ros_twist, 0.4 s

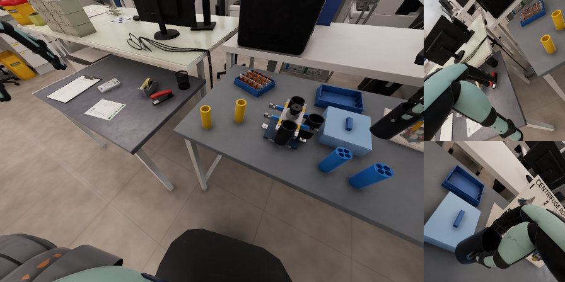R 516 -321 208, 0 -1 -100, 84 -54 0, 39, tips 13 13 105, 17 64 106, 3 65 106. L 320 388 324, 0 0 -100, -100 0 0, 81, tips 13 10 103, 18 -89 104, 3 -90 105. Base. Camera 178 23 438, 56 20 -80, 26 -96 -5

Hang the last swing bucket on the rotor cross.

right_twist: {linear: {x: 0.073, y: 0.221, z: 0.033}, angular: {x: -0.01, y: -0.01, z: 0.57}}
right_gripper: {position: 0.023}
right_thumb: {thumb_x: -0.001, thumb_y: -0.007, thumb_z: 0.002}
right_index: {index_x: 0.002, index_y: 0.003, index_z: 0.001}
right_middle: {middle_x: -0.001, middle_y: 0.003, middle_z: 0.000}
left_twist: {linear: {x: 0.000, y: 0.001, z: 0.000}, angular: {x: 0.00, y: 0.00, z: 0.00}}
left_gripper: {position: 0.081}
left_thumb: {thumb_x: 0.000, thumb_y: 0.000, thumb_z: 0.000}
left_index: {index_x: 0.000, index_y: 0.000, index_z: 0.000}
left_middle: {middle_x: 0.000, middle_y: 0.000, middle_z: 0.000}
cmd_vel: {linear: {x: 0.000, y: 0.000}, angular: {z: 0.000}}
